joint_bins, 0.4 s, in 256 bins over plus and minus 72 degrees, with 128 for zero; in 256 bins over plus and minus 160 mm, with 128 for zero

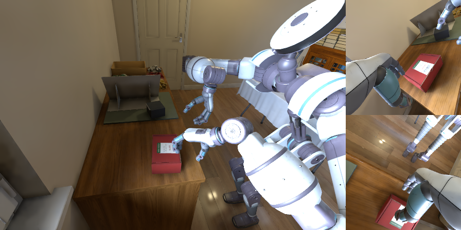R joints 111 41 -76 138 81 -99 -83, 529 -78 214, 73 1 -68, -68 6 -73, 70, tips 21 13 153, 30 103 154, 6 103 154. L joints 67 61 -33 137 56 -70 29, 597 175 197, 15 -9 -98, -83 53 -18, 70, tips 21 -12 154, 30 -103 155, 5 -103 155. Torso joints 401. Base. Camera 752 654 726, -13 -82 -56, -99 13 4

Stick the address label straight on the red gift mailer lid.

done
